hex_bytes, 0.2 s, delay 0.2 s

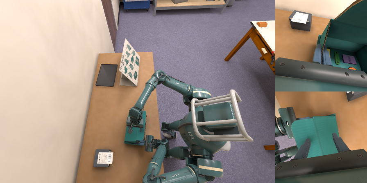R -43 895 168, -4 96 -27, -99 -1 13, 65. L -29 1013 91, -91 40 11, 13 1 99, 3. Base. Camera 1135, -3 88 47, 100 3 0

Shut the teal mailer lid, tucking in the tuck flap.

7B880C8FF81D80A809690800800800800800800F79800800800
